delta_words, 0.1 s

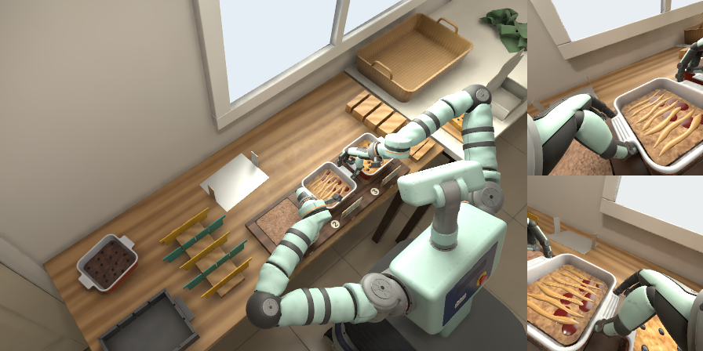R 271 1141 742, -32 90 -30, -65 2 76, 32, tips 13 7 104, 12 66 105, 5 38 53. L 149 1145 635, 37 88 29, 64 -2 -77, 32, tips 15 -8 105, 12 -67 105, 5 -38 52. Base. Camera 1217, 0 85 53, 100 0 0

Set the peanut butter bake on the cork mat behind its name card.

R left 1 tipaway 0 open 1t501499500i500502500m500500501 L left 1 down 1 away 1 tipaway 0 open 1t499500500i500498500m500500500 B500500500
